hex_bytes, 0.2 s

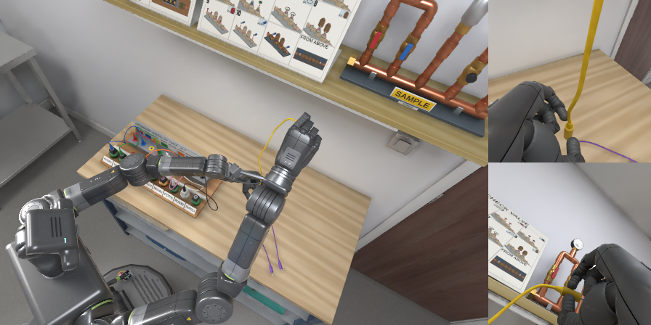R 204 503 463, 50 18 85, 9 -98 15, 1, tips 17 35 106, 19 56 108, 6 45 63, -10 43 56, -22 42 51. L 155 960 499, 44 76 -48, -68 -6 -73, 13, tips 18 -27 106, 17 -67 108, 7 -43 74, -9 -40 65, -21 -39 58. Base. Camera 2035, 9 83 56, 99 -10 0

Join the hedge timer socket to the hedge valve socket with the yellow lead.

800800800800800800FFF800800800800800800800800800800800800800800800800800800800800800E1C8007DF8007FD81C7FE8008008007F48008107FD80080E800800800
